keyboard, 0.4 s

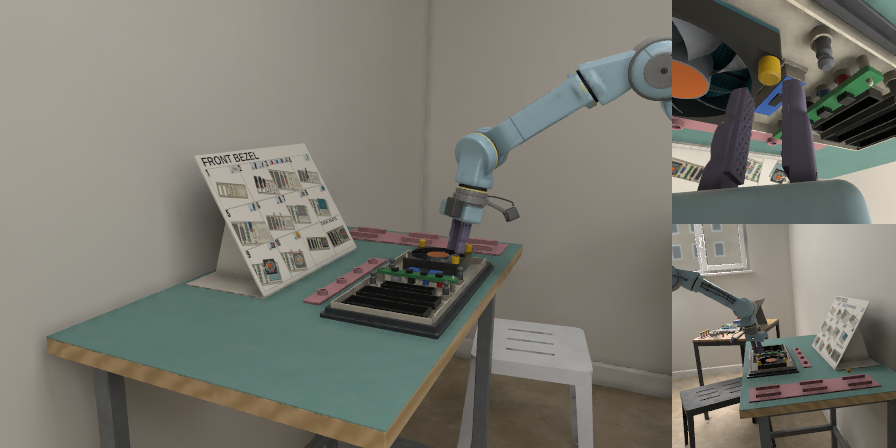R 247 273 1072, -20 98 -7, 30 -1 -95, 21. Base. Camera 352, 0 21 98, 100 0 0

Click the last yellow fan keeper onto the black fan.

> r22
